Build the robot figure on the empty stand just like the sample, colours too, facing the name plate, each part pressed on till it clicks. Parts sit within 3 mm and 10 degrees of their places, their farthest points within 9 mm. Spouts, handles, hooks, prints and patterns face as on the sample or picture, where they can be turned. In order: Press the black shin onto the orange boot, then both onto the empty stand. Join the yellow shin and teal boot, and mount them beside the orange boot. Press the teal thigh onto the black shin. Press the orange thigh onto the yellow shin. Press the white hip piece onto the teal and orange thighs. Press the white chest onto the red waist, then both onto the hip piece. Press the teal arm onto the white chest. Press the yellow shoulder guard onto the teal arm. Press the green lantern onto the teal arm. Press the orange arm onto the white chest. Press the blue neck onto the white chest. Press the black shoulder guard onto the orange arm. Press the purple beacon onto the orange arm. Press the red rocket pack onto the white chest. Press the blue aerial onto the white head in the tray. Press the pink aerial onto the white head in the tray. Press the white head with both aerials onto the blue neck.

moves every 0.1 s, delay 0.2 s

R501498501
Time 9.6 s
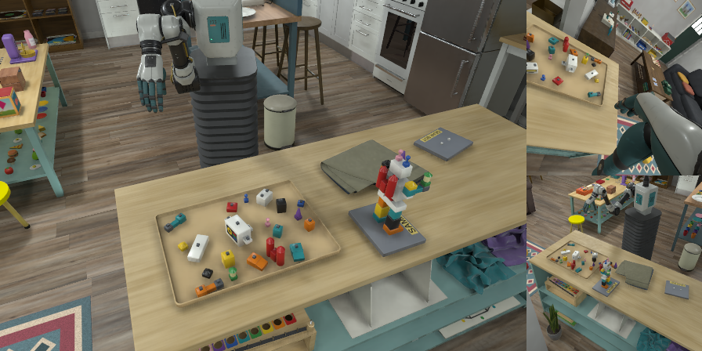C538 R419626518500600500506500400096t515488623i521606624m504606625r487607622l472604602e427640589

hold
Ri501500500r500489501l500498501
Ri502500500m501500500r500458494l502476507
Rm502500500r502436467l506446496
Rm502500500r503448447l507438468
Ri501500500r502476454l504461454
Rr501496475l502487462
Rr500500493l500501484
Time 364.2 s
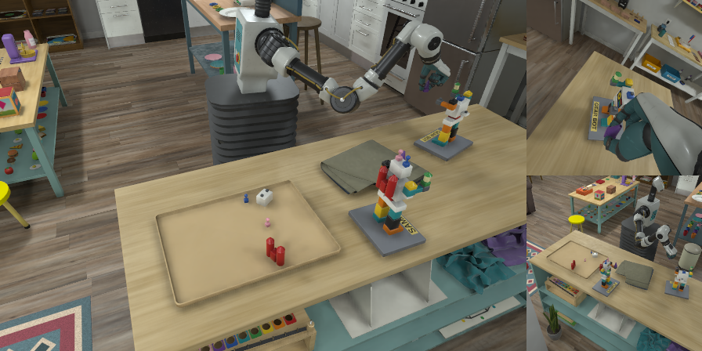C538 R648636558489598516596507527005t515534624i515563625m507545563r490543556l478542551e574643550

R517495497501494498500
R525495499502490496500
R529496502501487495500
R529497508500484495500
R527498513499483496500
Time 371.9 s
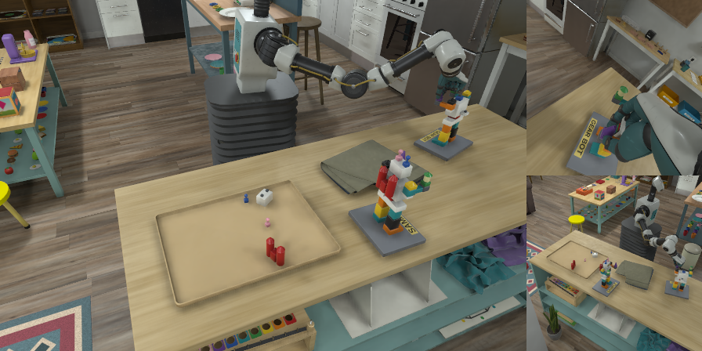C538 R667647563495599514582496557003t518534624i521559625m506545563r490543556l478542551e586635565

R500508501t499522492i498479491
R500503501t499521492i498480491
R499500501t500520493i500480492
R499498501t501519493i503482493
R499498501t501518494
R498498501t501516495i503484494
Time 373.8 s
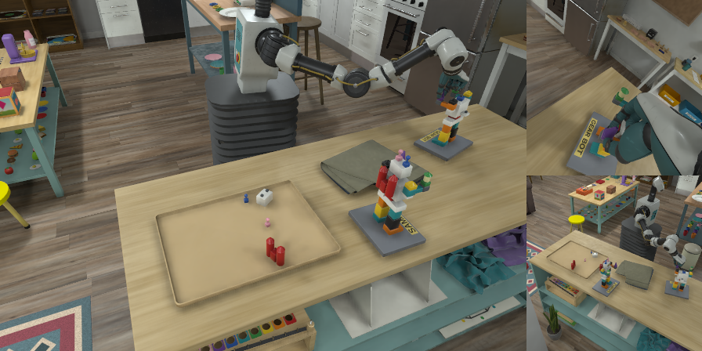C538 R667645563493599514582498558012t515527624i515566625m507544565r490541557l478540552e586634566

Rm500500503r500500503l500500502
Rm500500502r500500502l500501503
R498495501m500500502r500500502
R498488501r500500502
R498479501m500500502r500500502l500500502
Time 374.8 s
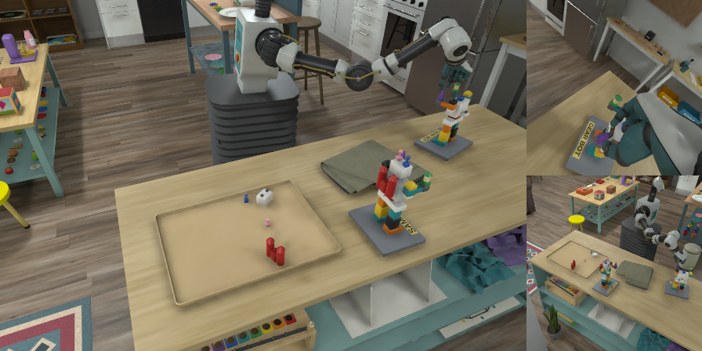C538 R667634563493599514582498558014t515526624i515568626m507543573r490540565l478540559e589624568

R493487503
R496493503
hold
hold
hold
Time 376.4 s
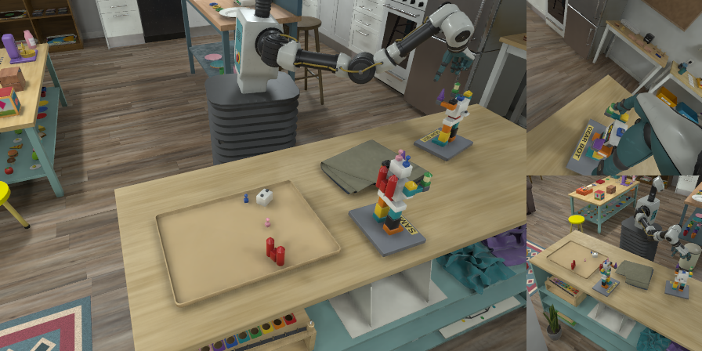C538 R666626564493599514582498558096t515488623i523601626m506606626r490540566l479539560e590621569

B499498485
B499497474
B498495464
B497493455
B497492446
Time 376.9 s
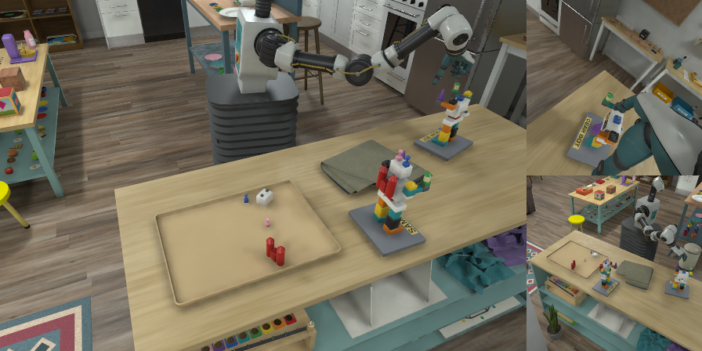C538 R660626550494599514586498552096t515488623i523601626m506606626r490540566l479539560e584621560

B497492439
B496491433
B496490427
B496490423
B495490421
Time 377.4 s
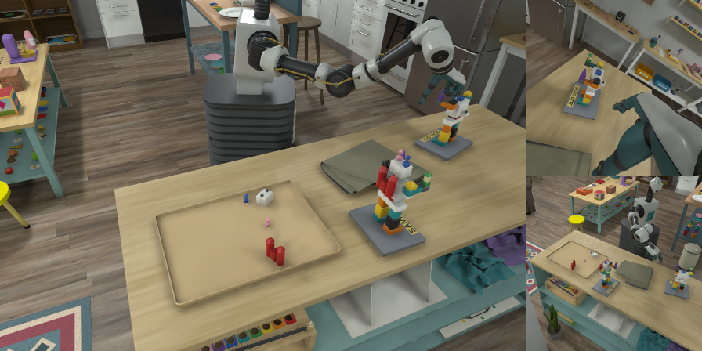C538 R633626508498599515595498530096t515487623i523601626m506606626r490540566l479539560e561621536

B495490421
B496489422
B496490425
B496490427
B496491432
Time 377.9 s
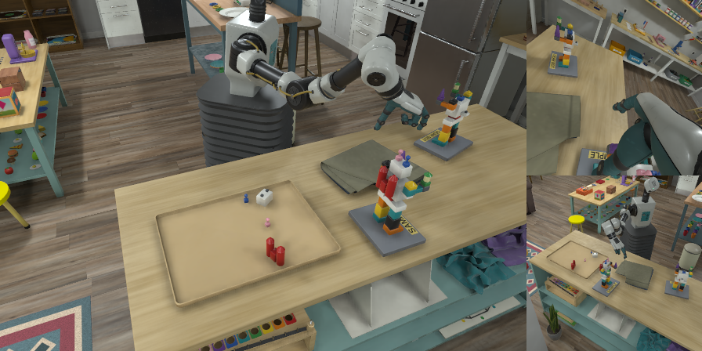C538 R581627464503599516600498498096t515487623i523601626m506606626r490540566l479539560e527621515

B497492439
B497493448
B497494456
B498495465
B499497476
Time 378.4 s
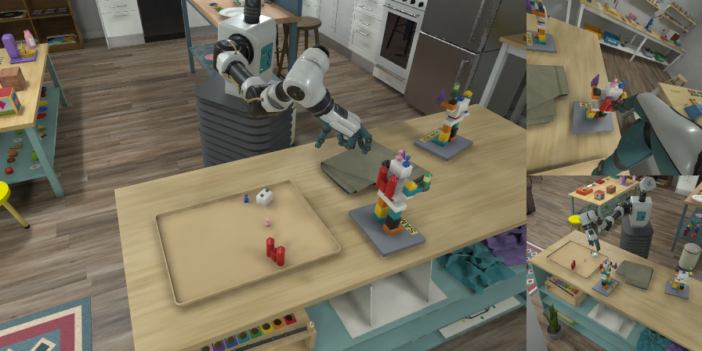C538 R545626447506599515598498479096t515487623i523601626m506606626r490540566l479539560e497621506

B500498486
hold
hold
hold
hold
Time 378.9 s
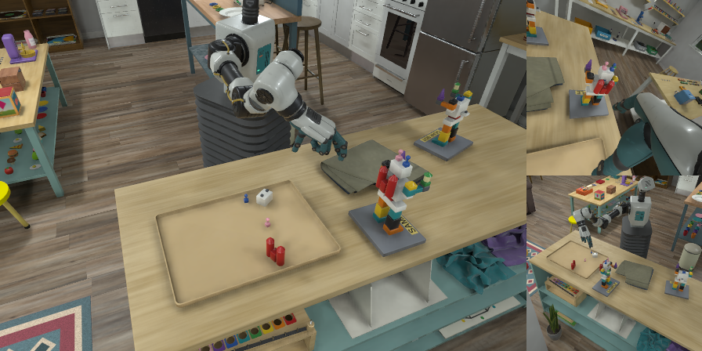C538 R536626443506599514597498474096t515487623i523601626m506606626r490540566l479539560e491621505

hold
hold
hold
R496510496500504501500t500503501i500500499m500497500
R492522489500509501500t500512502i500491500m500488500
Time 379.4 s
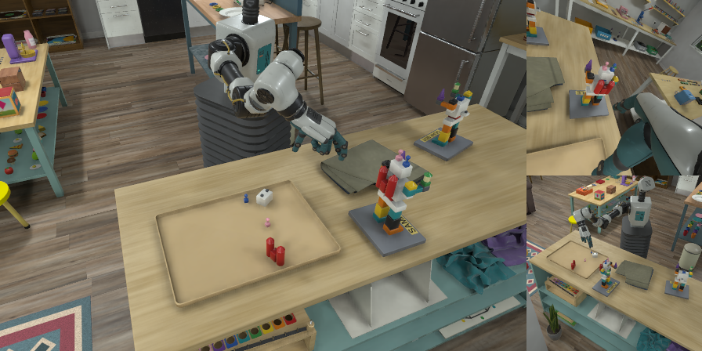C538 R535626443506599514597498474096t515487623i523601626m506606626r490540566l479539560e491621505

R487533482500513502500
R484537479499515502500t500506501m500490500
R481541478498517503500t499503500i500501499
R478543477498518503500i500500499
R475543477497517503500
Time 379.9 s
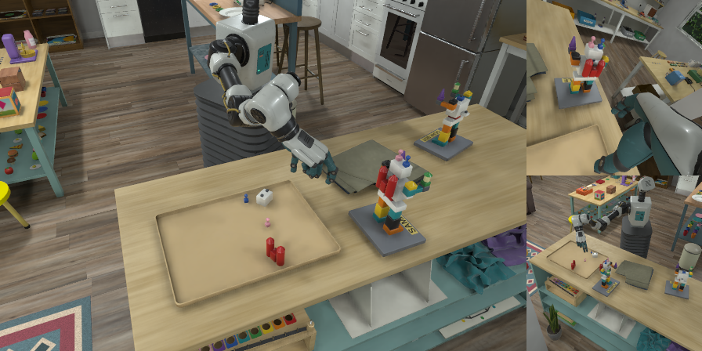C538 R529643434506599513589501454080t515498625i523592626m506593626r490540566l479539560e484632505

R472543478496517504500i500501500
R469543480495516504500t500505501i500497501m500496500l500500499
R468542481494515504500t500502499i501500500m500500499
R471538485494513503500t501506500i500495500m500497499r500500499
R477533489495510502500t501514500i500492500m500493499r500500497l500500498
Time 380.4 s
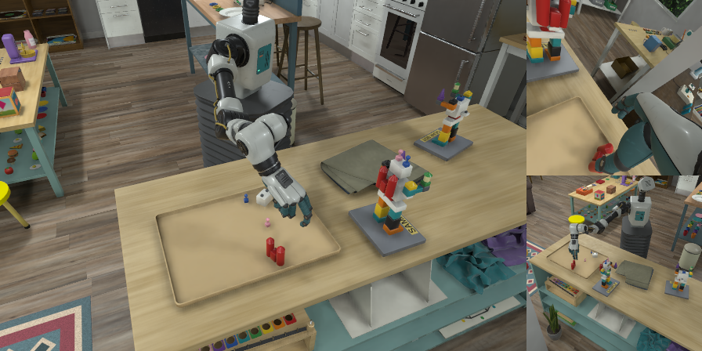C538 R514666422502600505572502430073t515503625i523591626m506590625r490540566l479539559e473645507

R486527494496506502500t500498500i500501500m500502501r500500501l500500501
R494519499498502501500i500504500r500500501l500500501
R499511502
Rt500496499
hold
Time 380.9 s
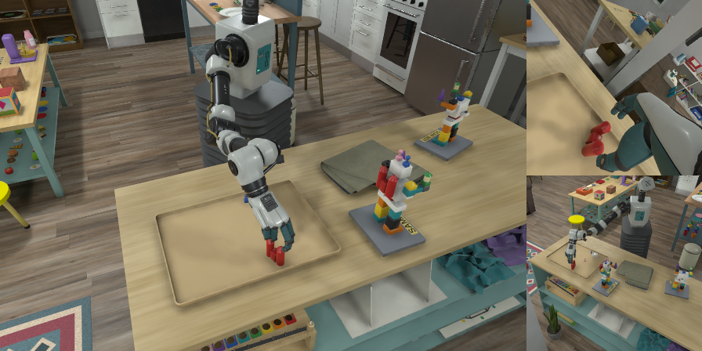C538 R508679418500600500565500424074t515503625i524591626m506592626r490540566l478539560e467652509

hold
hold
R500505501
R500513501500499500500
R500517501
R500515502500499500500
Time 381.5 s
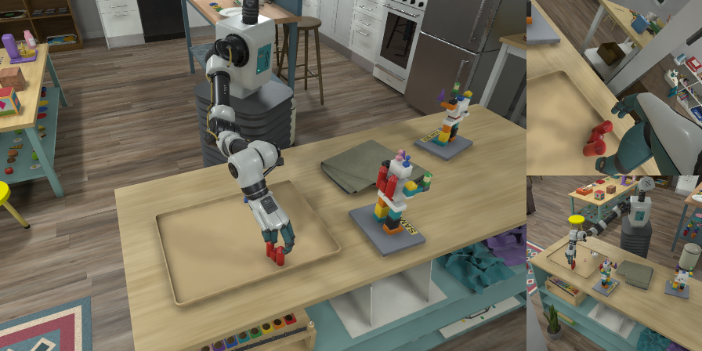C538 R508682418500600500565500424076t515501624i524592626m506593626r490540566l478539560e467653509

R500508502
hold
hold
Rt500506500i500496500m500496499
hold
Rt500506500i500496500m500495500
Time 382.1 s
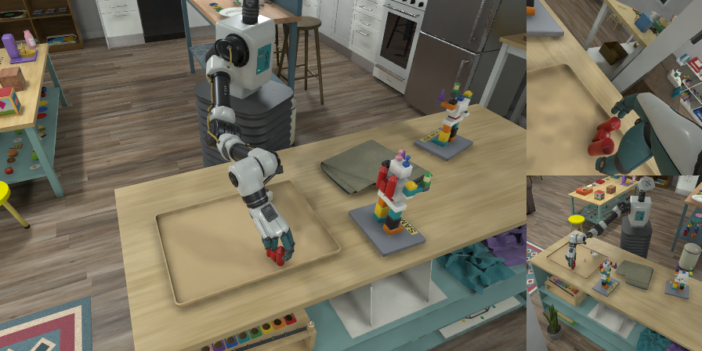C538 R508687418500600500566500425074t515502624i524591626m506592626r490540566l478539560e467654510

Rt500505500i500496500m500495500
Rt500505500i500496500m500495500
Rt500505500i500496500m500495500
Rt500500501i500496500m500495500
Rt500503500i500499500m500499500
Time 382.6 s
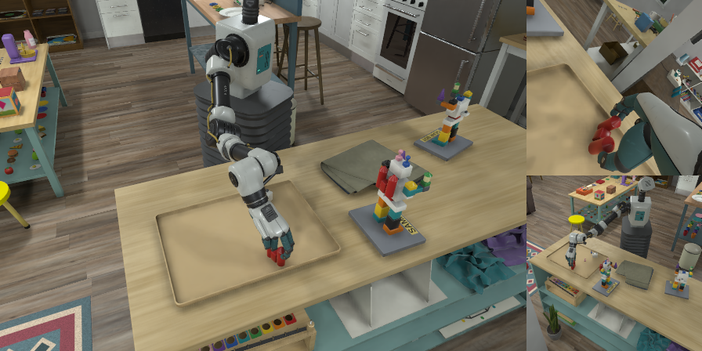C538 R508687418500600500566500425060t515509624i524584626m506584625r490540566l478539560e467654510

Rt501513499i500495500m500496499r500500498l501500498
Rt501524497i499492500m500492499r500500497
Rt501525496i499489499m500489498l501500497
Rt501524496i499487499m500487498r500500497l501500497
Rr500500497
Rl500500498
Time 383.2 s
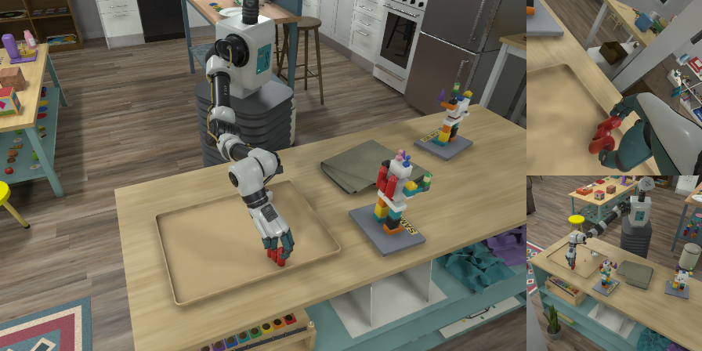C538 R508687418500600500566500425056t515513624i524584626m506584625r490540563l479539557e467654510

Rr500500497l500500498
hold
Rt502523496r500501497l500501498
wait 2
R500489502r499501499l500501498
R500479502
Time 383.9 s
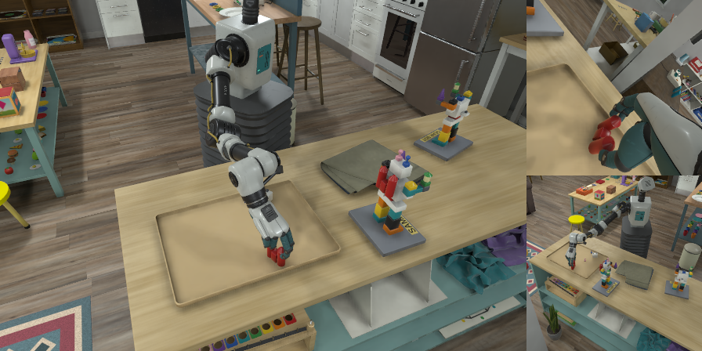C538 R508687418500600500566500425056t515512624i524584626m506584625r490541558l479540553e467654510

R504466503500498500500
R511459506500496499500r500501499l500501499
R523456512502492499500
R533457518503488499500
R539457522503485499500
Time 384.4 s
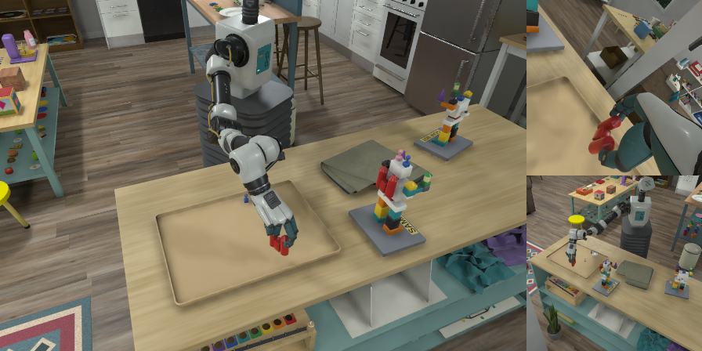C538 R512672420501600501570500428056t515512624i524584626m506584625r490542556l478542551e471648508

R538458523502484499500
R536457524501484499500
R535456525501484499500
R532455527500483499500
R530454528499483499500
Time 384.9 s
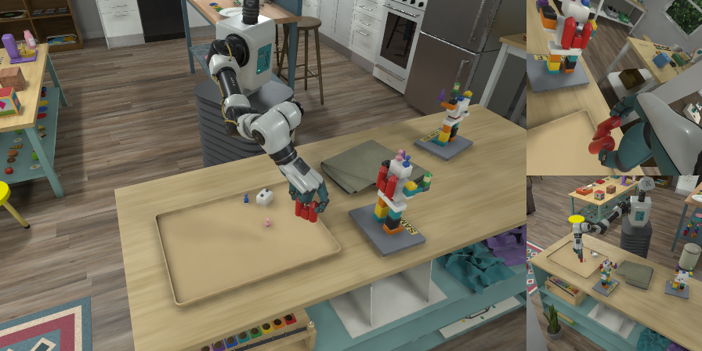C538 R531651430501600505586501450056t515512624i524584626m506584625r490542556l478542551e486637507

R527453529499483500500
R525453529498483500500
R521455528498484500500
R518458527498485500500
R514462525498486500500
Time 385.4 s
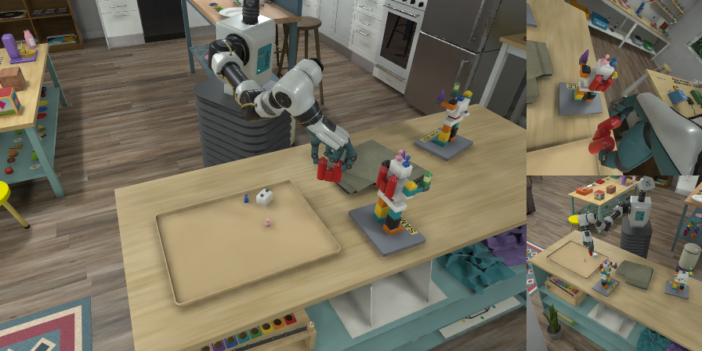C538 R545629444501600502597500477056t515512624i524584626m506584625r490542556l478542551e499622509

R512467523497488500500
R507479515498493500500
hold
hold
R499498501
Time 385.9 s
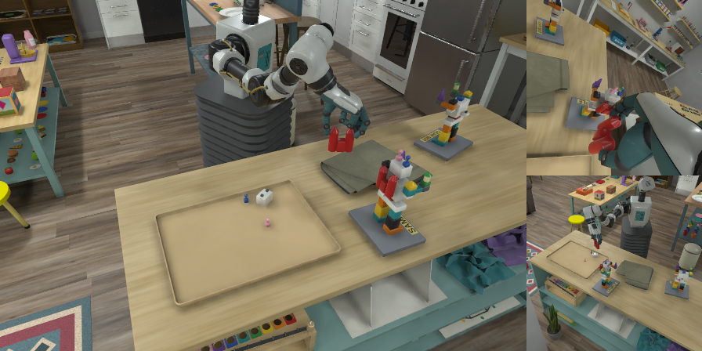C538 R550616452500600499600500493056t515513624i524584626m506584625r490542556l478542551e504614511

hold
R500498503500500500500 B501501503
B504503511
B508507523
R502499502i497487498m501487497r500501499 B512511536
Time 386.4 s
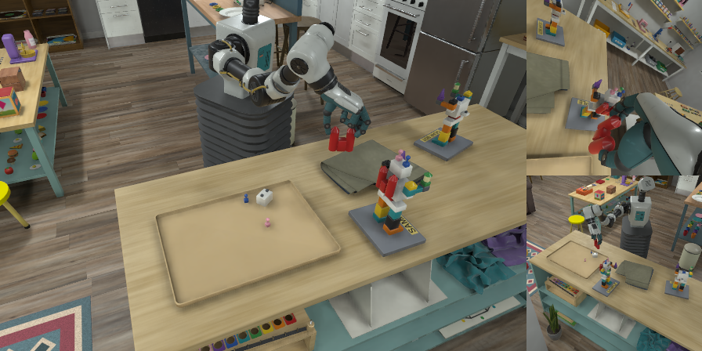C538 R553616452500600499600500495056t515512624i524584626m506584625r490542556l478542551e506614511

B516515547
B519518557
B522521565
B523523571
B524524575
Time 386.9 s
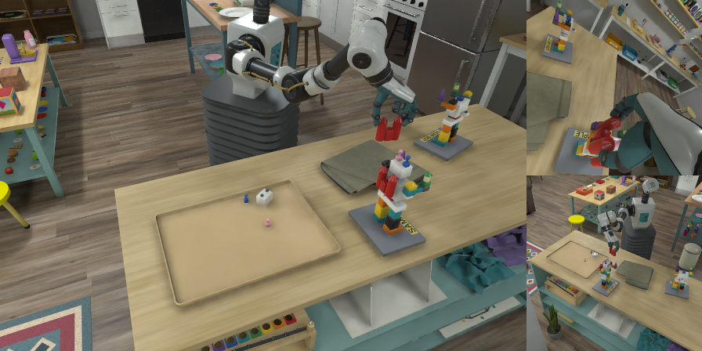C538 R597616470500600499599500513056t515512624i523583625m506583625r490543556l478542551e539614519

B525525577
B525525577
B524524574
B523522569
B521520563
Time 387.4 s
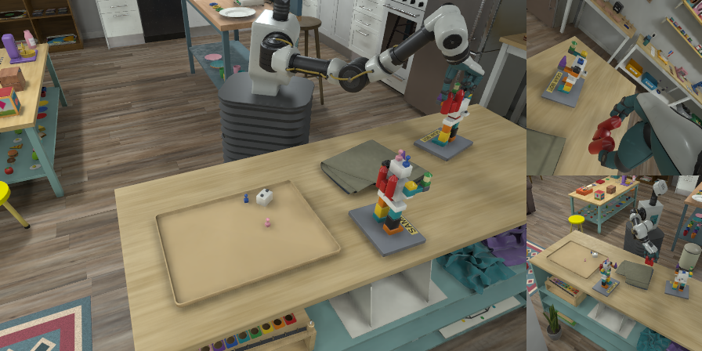C538 R659617516500600499590500543056t515512624i523583625m506583625r490543556l478542551e585614542

B518518556
R498498501 B514514545
B511510534
B508506522
B504503510
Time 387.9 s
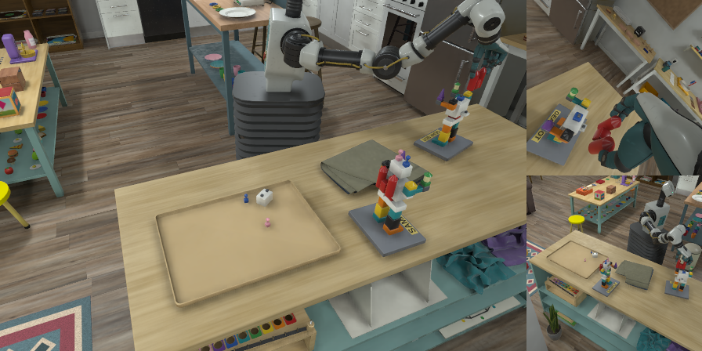C538 R685616549500600499582500558056t515512624i523583625m506583625r490543556l478542551e611614565

hold
hold
hold
hold
hold
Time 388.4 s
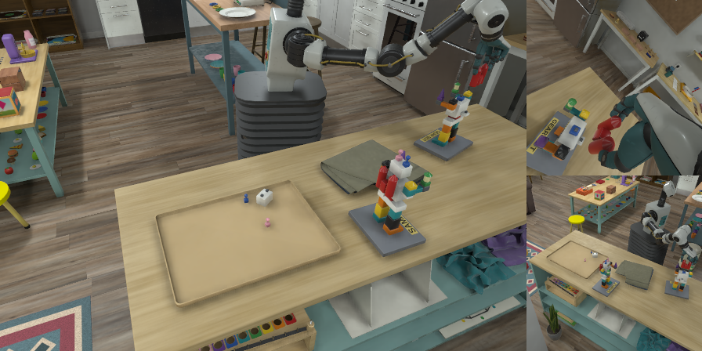C538 R687616551501600500581500559056t515512624i523583625m506583625r490543556l478542551e614614567

hold
hold
hold
R500504502
R503512502
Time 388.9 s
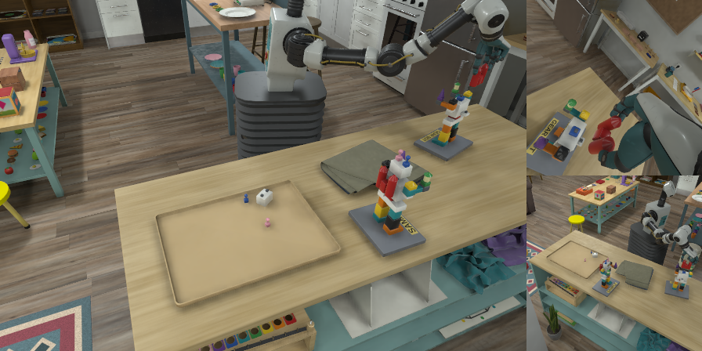C538 R688616552501600499581500559056t515512624i523583625m506583625r490543556l478542551e614613567

R506520502
R507524502t501524496i499488499m501488498
R505527502
R502526502
R499520501
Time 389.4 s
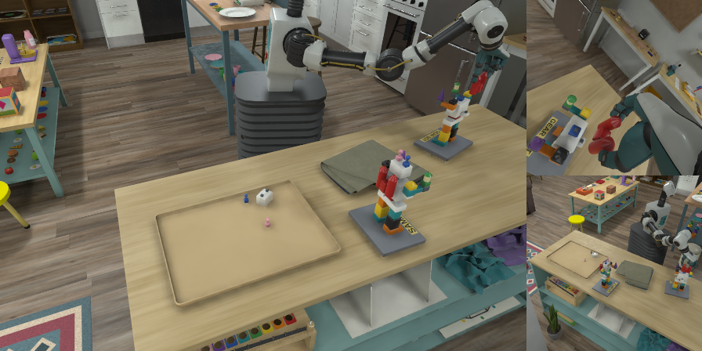C538 R691628552501600500581500559056t515512624i524583625m506583625r490543556l478542551e614620567

R498514501
R498506501
hold
hold
R496501505t502529495i498486499m500486497
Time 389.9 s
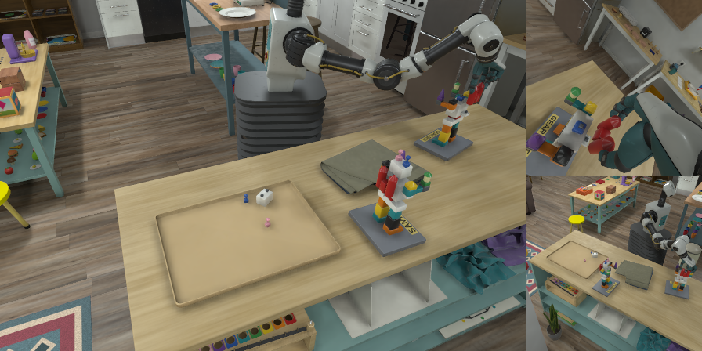C538 R691634552501600499581500559056t515512624i524583625m506583625r490543556l478542551e613626566

R493504507499500501500t503536492i498482498m500483496
R493511506t503537491m500482496
R496515504
R498516502i497481498
R499512501
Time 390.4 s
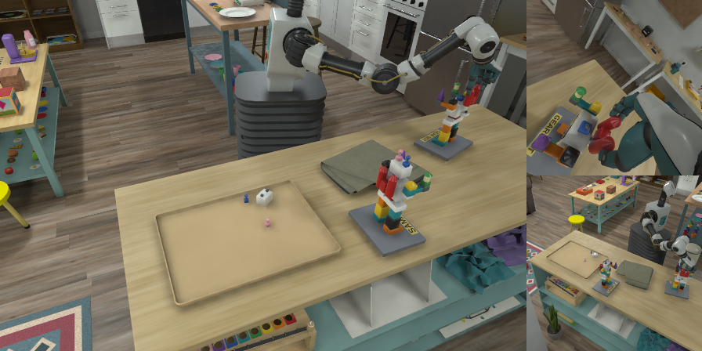C538 R690639554500600499581501559055t515513624i525583625m506583625r490543556l478542551e612632566

R499508501
R498506501
R498505501
R499504501
R499505501
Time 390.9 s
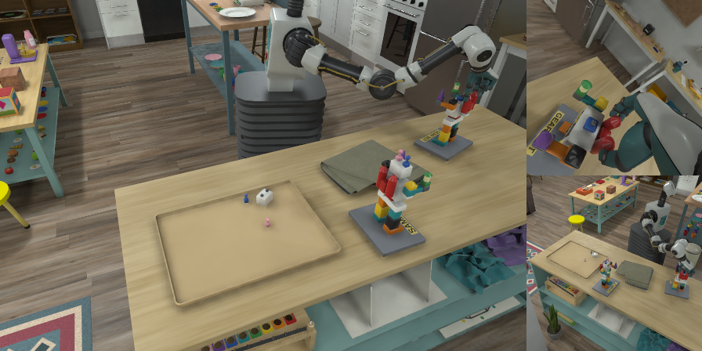C538 R690644554500600499581501559055t515513624i524583626m506583625r490543556l478542550e610636566

R499506501
hold
hold
R499508501
R499511501
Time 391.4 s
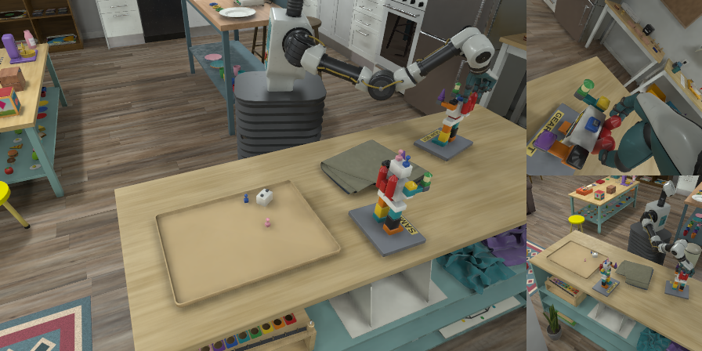C538 R690644554500600499581500559055t515513624i524583625m506583625r490543556l478542551e610637566

R498514501
R499515501
R499515501
R499516501
hold
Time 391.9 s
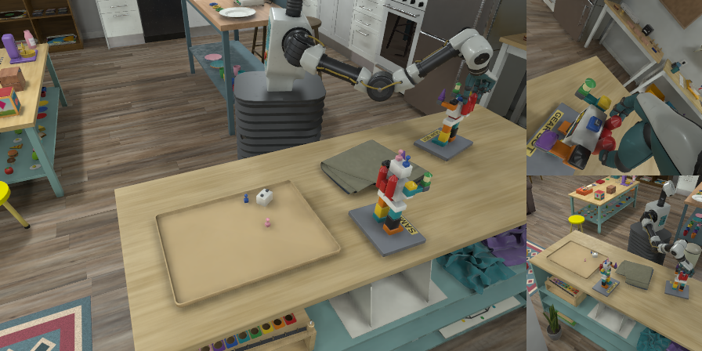C538 R690645554502600498581500559055t514513624i524583625m506583625r490543556l478542551e610638565

hold
hold
R499509502
R499505502
R499502501
R499500501
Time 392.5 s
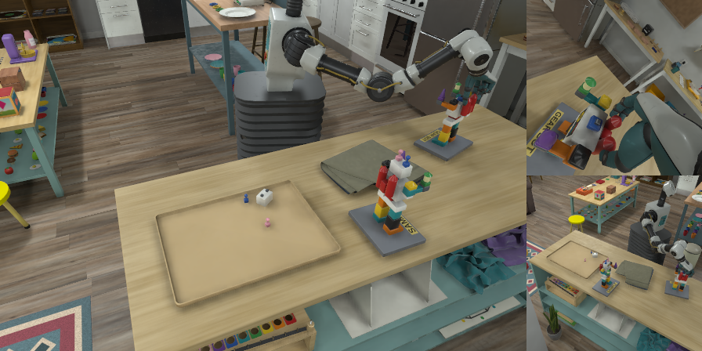C538 R690646554501600498581500559055t514512624i524583625m506583625r490543556l478542550e610638565

R499499501
hold
R498499501
hold
hold
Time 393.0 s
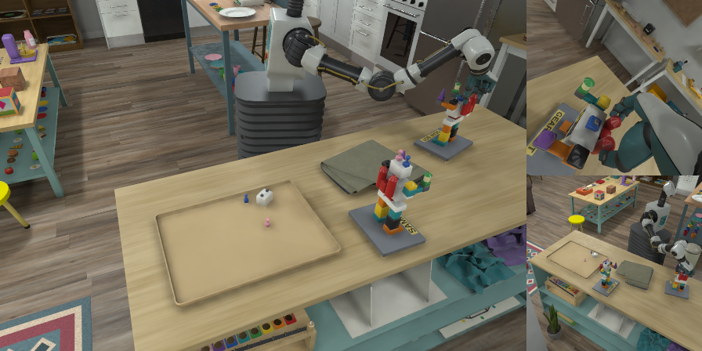C538 R690645554500600499581501559055t515513624i524583626m506583625r490543556l478542550e610637565

R498498501
R498496501
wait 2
Rt501528494i499486498m500486497
Rt500510499i500495500m500495499
Rt500499500i500501500m500501500
Rt500497500i499503500m500503500
Rt500495500i499505500m500505500
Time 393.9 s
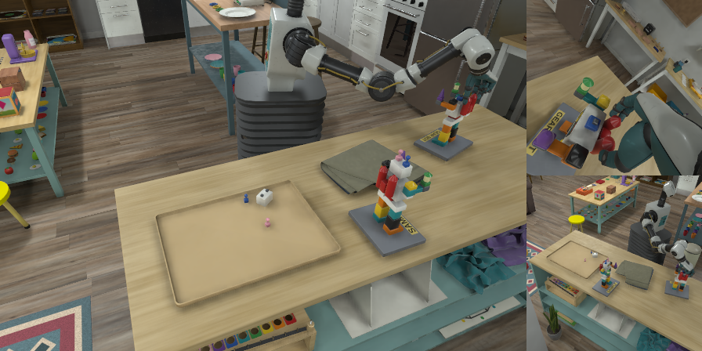C538 R690645554500600499581501559058t515511624i525584626m506584625r490543556l478542550e610637565

Rt500488500i499511500m500511500r500499504l500498504
Rt500491500r500499503l500499503
R499499502t500495500i500503500m501503500r500498507l501498506
Ri500497500m501497500r500499504l501499502
Rt500501500l501498503
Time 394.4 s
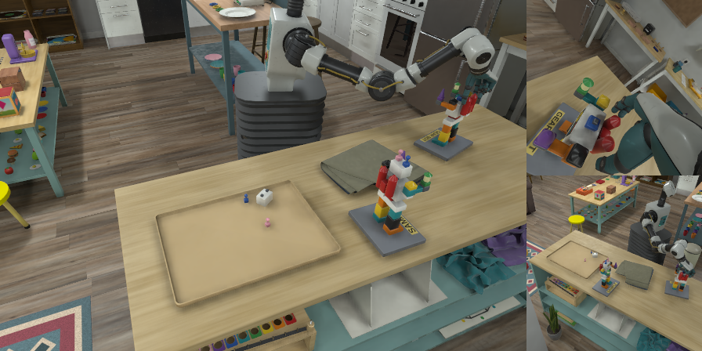C538 R690645554500600499581501559079t515501624i524595626m506595625r490541559l478540554e610637565

R499497501m500498500r500500502l501499503
R499491501r500500502
R498484501r500500502
R497474500r500500502
R496468498500499499500l500501501
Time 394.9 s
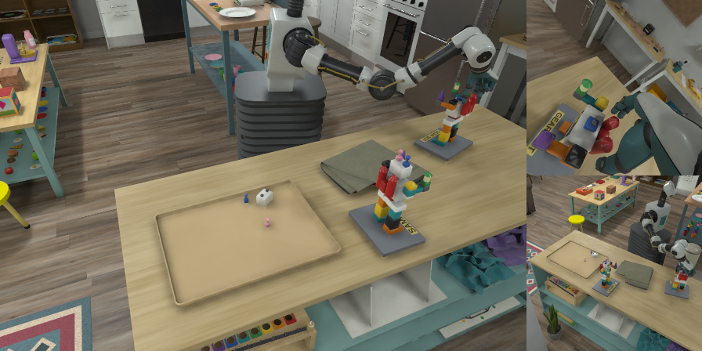C538 R690642554500600499581501559075t514502624i524591626m506591625r490541564l479538558e611635566

R491471490499497498500
R486481482499495497500
R486489480499495497500
R488494484499495497500
R493497492
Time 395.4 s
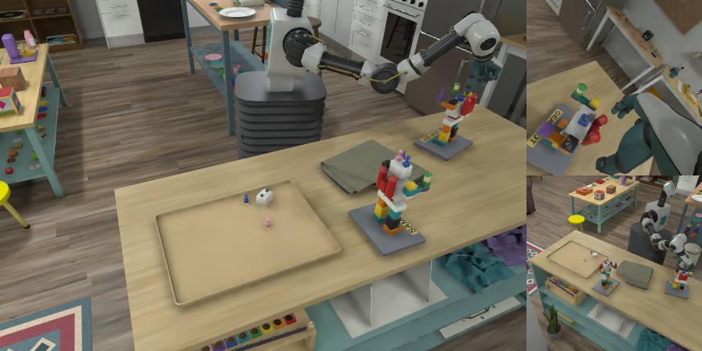C538 R685631546504600498577499564075t515502624i524591626m506591625r490541566l479539559e610628561

R496498498
hold
hold
hold
Ri500501500m500499500
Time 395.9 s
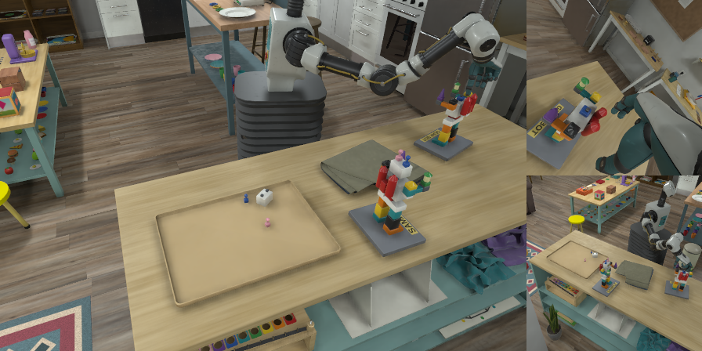C538 R684631545505600497576498565075t515502624i524591626m506591625r490541566l479539559e609629559

Rt501497500i498504500m499488498
Rt501492500i495509500m498468483
Rt500488499i493512498m499456461
Rt500489499i493509498m501467455
Ri496505498m501484467
Rm501496486
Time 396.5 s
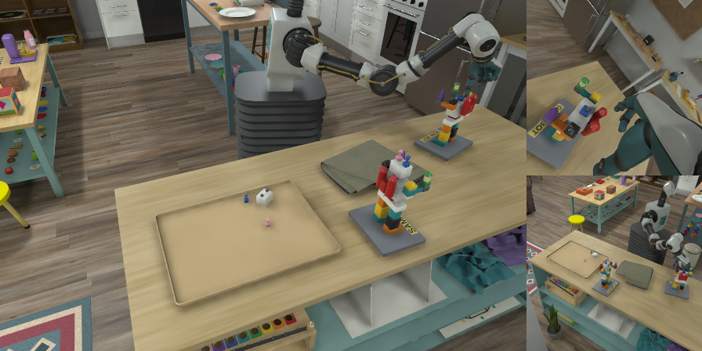C538 R684631545505600497576498565070t515490624i517604624m505547590r490541566l479539559e609629559

Rm500499495
hold
B499500498
B497499490
B493498480
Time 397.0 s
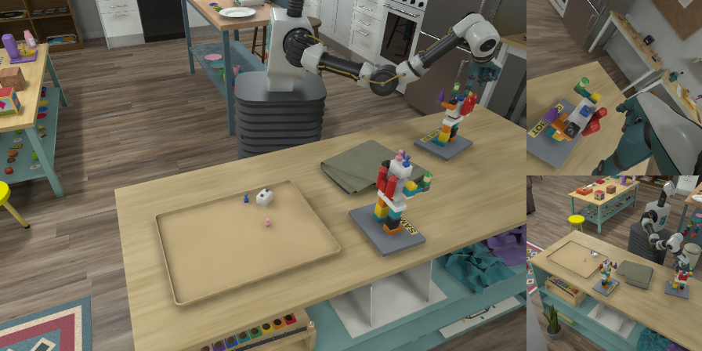C538 R684631545505600497576498565070t515488623i515602625m506544575r490541566l479539559e609629559

B489498469
B485497459
B482497450
R498498502 B479496442
B477496435
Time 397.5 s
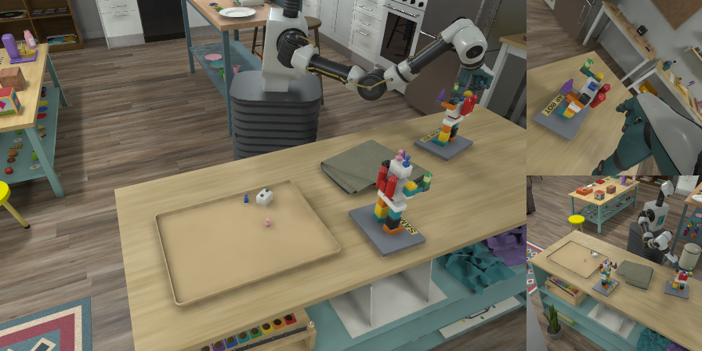C538 R664631524504600497584498555070t515488623i515602625m506544575r490541566l479539559e591629548

B475496430
B473496425
B472495422
B472495421
B472495421
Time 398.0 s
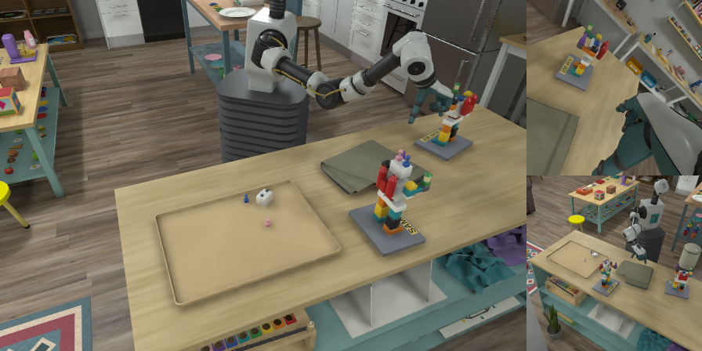C538 R613631489503600496595498531070t515488623i515602625m506544575r490541566l479539559e550629532

B472496423
B473496425
B475496430
B478496437
B480497444
